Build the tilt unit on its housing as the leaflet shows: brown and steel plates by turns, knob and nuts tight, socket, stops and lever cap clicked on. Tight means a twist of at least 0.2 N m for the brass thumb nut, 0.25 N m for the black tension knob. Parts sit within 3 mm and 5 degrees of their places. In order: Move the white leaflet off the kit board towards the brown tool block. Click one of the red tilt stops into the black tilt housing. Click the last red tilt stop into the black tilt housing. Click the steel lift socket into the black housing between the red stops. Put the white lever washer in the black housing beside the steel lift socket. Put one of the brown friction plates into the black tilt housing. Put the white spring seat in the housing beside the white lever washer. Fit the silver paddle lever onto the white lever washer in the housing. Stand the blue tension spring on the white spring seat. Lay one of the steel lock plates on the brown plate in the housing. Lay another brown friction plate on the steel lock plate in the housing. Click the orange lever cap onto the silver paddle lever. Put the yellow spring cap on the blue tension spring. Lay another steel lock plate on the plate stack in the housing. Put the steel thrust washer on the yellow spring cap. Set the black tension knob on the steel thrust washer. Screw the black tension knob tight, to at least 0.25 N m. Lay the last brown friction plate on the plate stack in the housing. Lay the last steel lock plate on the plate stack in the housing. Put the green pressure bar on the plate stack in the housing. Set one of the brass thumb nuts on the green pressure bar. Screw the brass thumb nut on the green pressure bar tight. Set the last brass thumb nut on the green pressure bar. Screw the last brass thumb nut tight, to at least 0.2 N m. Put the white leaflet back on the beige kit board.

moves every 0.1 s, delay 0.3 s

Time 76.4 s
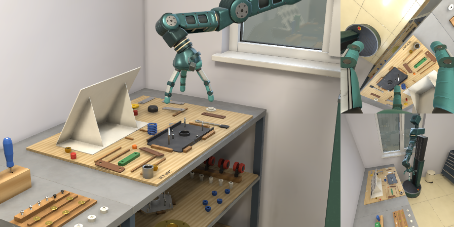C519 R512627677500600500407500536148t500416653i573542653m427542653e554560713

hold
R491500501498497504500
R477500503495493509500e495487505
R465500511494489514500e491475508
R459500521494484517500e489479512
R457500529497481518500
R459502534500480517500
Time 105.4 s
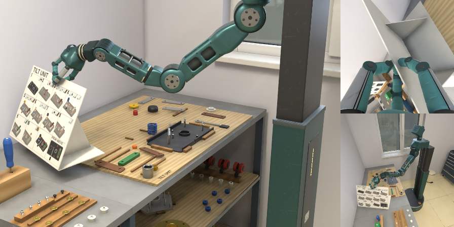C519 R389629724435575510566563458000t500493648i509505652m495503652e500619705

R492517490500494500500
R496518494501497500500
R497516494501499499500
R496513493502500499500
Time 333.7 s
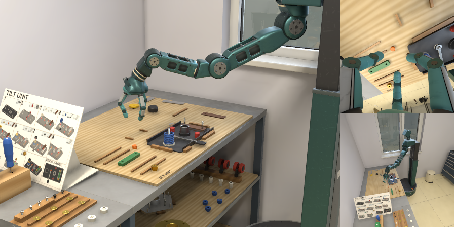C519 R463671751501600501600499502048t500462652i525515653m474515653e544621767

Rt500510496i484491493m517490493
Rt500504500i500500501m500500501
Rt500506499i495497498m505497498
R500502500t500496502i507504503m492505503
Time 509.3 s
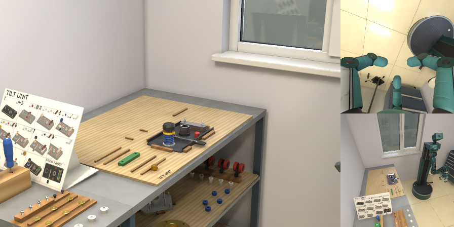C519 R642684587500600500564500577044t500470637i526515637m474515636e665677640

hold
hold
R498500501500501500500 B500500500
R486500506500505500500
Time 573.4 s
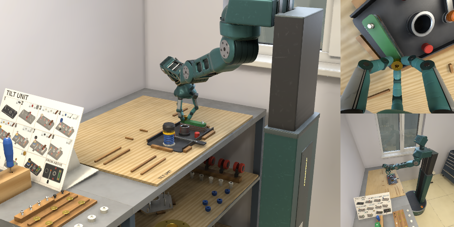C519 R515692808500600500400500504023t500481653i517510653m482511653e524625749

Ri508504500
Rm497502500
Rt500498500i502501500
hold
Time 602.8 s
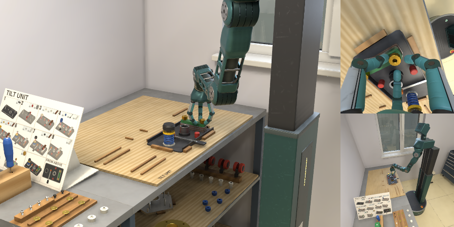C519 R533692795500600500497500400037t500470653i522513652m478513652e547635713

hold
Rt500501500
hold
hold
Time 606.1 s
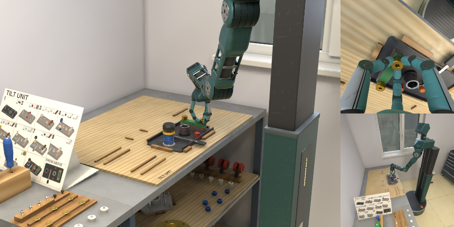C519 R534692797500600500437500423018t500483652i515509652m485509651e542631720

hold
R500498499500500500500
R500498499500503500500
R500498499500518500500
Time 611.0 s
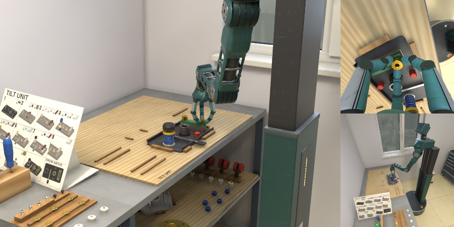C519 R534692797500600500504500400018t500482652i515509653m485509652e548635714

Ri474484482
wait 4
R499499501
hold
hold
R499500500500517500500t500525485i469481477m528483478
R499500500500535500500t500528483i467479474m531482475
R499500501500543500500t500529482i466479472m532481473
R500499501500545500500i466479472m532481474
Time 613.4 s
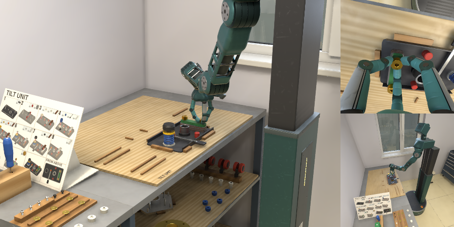C519 R533692797500600500419500441017t500482652i514508652m486508652e540628725

R501499500500521500500i468478473m530481475
Ri467477472m530481475
R500499498i466476471m530481475
Ri466476472m530481476
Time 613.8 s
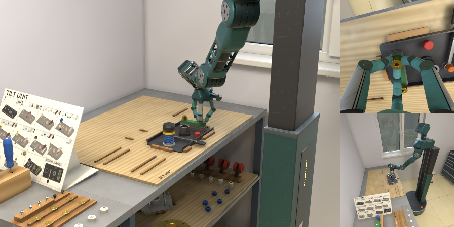C519 R534692798500600500402501481017t500483652i516509653m487508651e537622732

Rt500522487i473481480m523485483
Rt500508496i490493495m509495495
Rt500499500i500500501m499500500
Rt500499500i501500500
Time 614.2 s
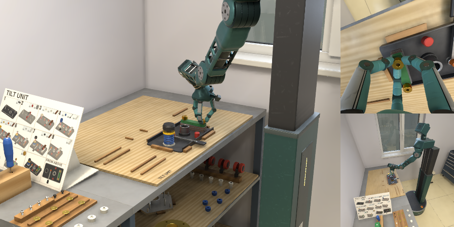C519 R534692798500600500402500482018t500483652i517510653m487508651e537622733

R499500498500501500500t500499500i501501500m499500500
Rt500499499i501501499m499500499
Rt500495499i505503499m496502499
Rt500492500i506503499m492504500
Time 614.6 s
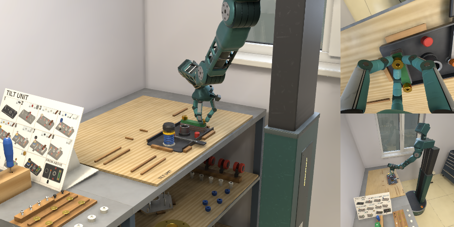C519 R534692797500600500402500482023t500480652i518511654m484509652e537622732

Rt500492501
Rt500497501
Rm499501501
Rt500501500
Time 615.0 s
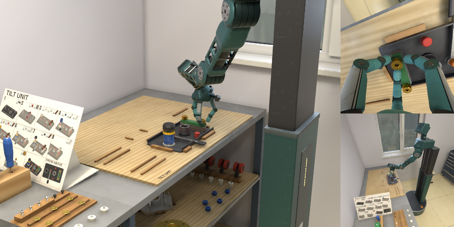C519 R534692797500600500402500483036t500473652i523513652m478513652e537622732

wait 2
R500487500t500495500i504503500m495503500
R499474500t500494500i505503500
R495461501500498501500
R489454501501496501500
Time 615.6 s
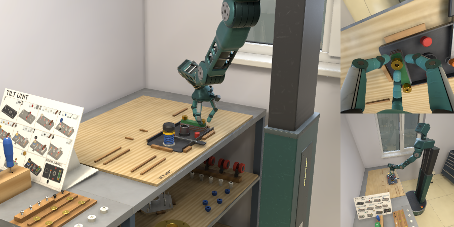C519 R534690797500600500402500483040t500471653i525514652m475514653e537622732

R479452503503493502500
R470456503503490503500
R463461503504487503500
R458466502505486504500
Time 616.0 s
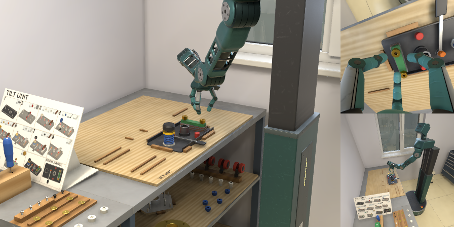C519 R530674798499600502402499479050t500467653i529517652m471516653e536622731

R454470500505485505500
R452474498505484505500
R450478497505484505500
R449481495505484506500
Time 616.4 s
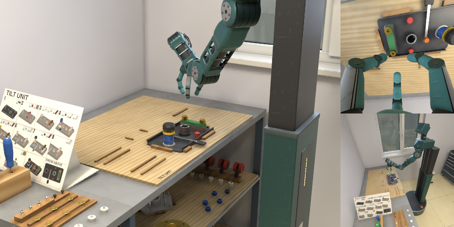C519 R514658799493599508408496461050t500467653i529517652m471517653e529620731

R449483492506484506500
R449485489506484506500
R449486487505484506500
R449487485505484506500
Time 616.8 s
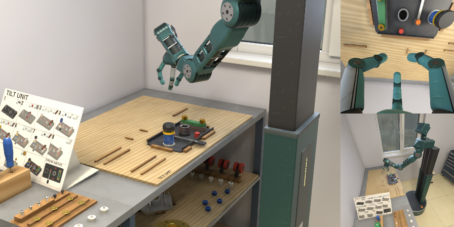C519 R493649797483598512420494440050t500467653i529517652m471517653e521618729

R450489483505484506500
R451491481505484506500
R452491479505484507500
R452492476504485507500
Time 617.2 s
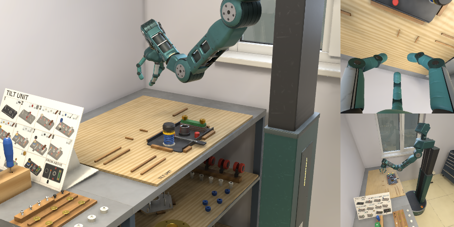C519 R468643790471594515439493421050t500467653i529517652m471517653e514617724

R453493474504485507500
R453494473504485507500
R455494471504485507500
R456495469504486506500
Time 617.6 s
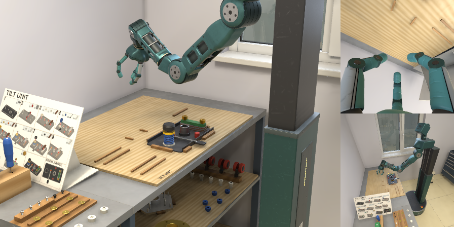C519 R447639781459590513459494409050t500467653i529517652m471517653e508617719

R458496467504486507500
R458496466504486507500
R460496464504486507500
R461497462503486507500
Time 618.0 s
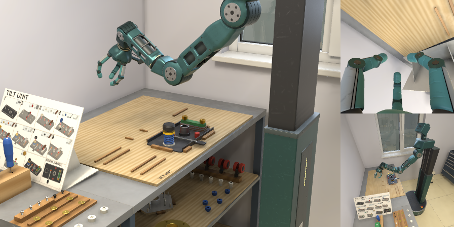C519 R430637769450586509477497403050t500467653i529517652m471517653e504617713

R463498461503486507500
R464498460503487507500
R466499458503487507500
R467499457503487507500
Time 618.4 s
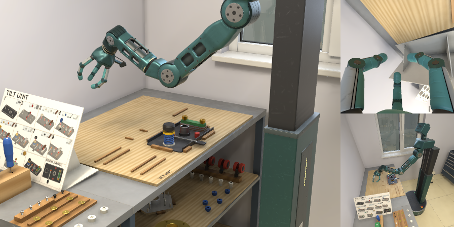C519 R411636752440580501501501400050t500467653i529517652m471517653e500617707

R469500456502487507500
R471500456502487508500
R476501460502489507500
R481502467501491505500
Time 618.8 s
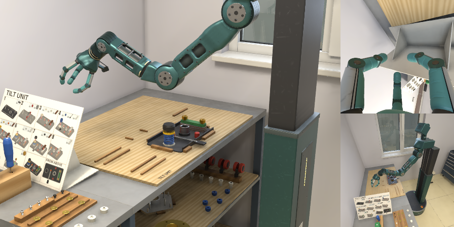C519 R397635733433574492519506402050t500467653i529517652m471517653e497617700

R489502480500495503500
hold
hold
hold
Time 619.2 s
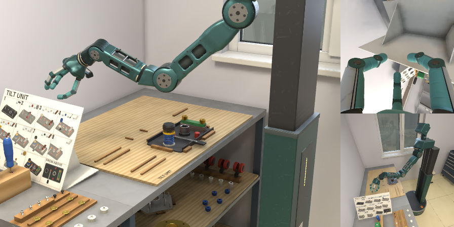C519 R388636719429569484531510405050t500467653i529517652m471517653e496617695

hold
hold
R494506498
R489513496
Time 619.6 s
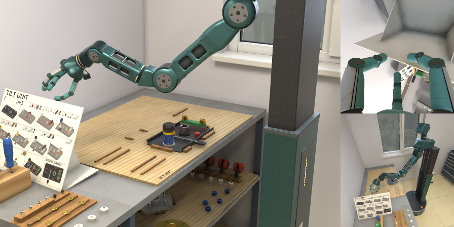C519 R389636719429569484531510405050t500467653i529517652m471517653e496617695

R487513495501501500500
R489511497
R490509498
R491509498
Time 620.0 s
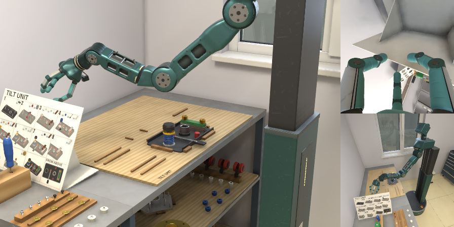C519 R386639718429569484531510405050t500467653i529517652m471517653e494615694

R490509498
R491509498
R494505499
hold
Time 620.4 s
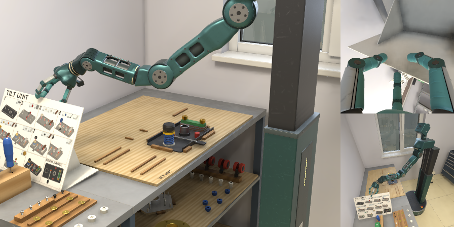C519 R381643717429569485530511405050t500467653i529517652m471517653e491612694

hold
hold
hold
hold
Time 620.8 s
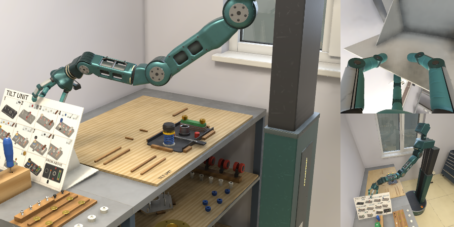C519 R379645717429569485530511405050t500467653i529517652m471517653e490611694

R501501500
hold
hold
hold
Rt500505500i496497500m505497500
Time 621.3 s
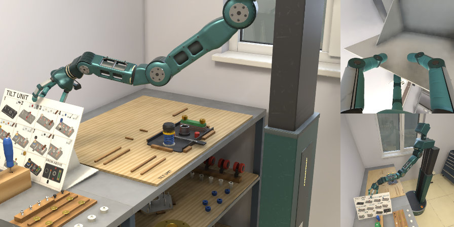C519 R380645717429569485530511405050t500467653i529517652m471517653e490611694

hold
Rt500505500i496497500m505497500
Rt500505500i496497500m505497500
Rt500505500i496497500m505497500
Rt500505500i496497500m505497500
Rt500505500i496497500m505497500
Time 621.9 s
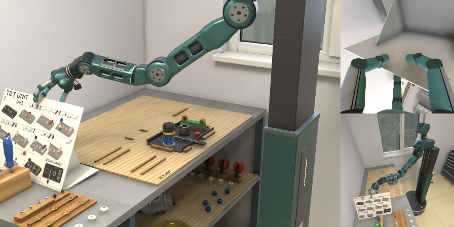C519 R379645717429569485530511405039t500472653i525514652m476514653e490611694

Rt500505500i496497500m505497500
Rt500505500i495497500m505497500
Rt500505500i495497500m505497500
Rt500505500i495497500m505497500
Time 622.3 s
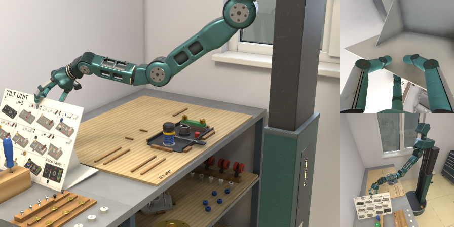C519 R380645717429569485530511405026t500479653i520511653m482510653e490611694

Rt500505500i495497500m506497500
Rt500505500i495497500m501499499
Rt500505500i495497500
Rt500505500i495497500
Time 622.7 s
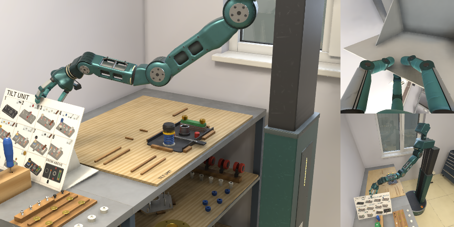C519 R379645717429569485530511405014t500485653i514508653m487508654e490611694

Rt500505500i495497500
Rt500502499i498499499m502499499
Rt500507495i490494493m511493494
Rt500502498i496498497m506497497
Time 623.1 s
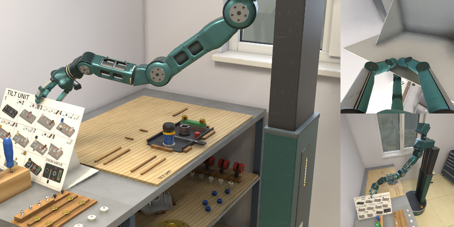C519 R379645717429569485530511405005t500492653i508505653m487508653e490611694

Rt500506497i492495495m509495495
Rt500513493i483490488m518490489
Rt500520487i475486480m525485481
Rm525485481
R502497503499500501500i475486479
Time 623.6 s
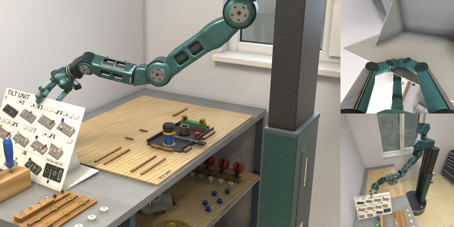C519 R379645716429569485530511405001t500493652i506504652m489506652e490611694

R505491507497500503500t500519488
R507484510496500503500t500520487i474485478m527485480
R508479511496502503500t500522485i471483474m530483476
R513479514497507502500t500525482i468482470m532481472
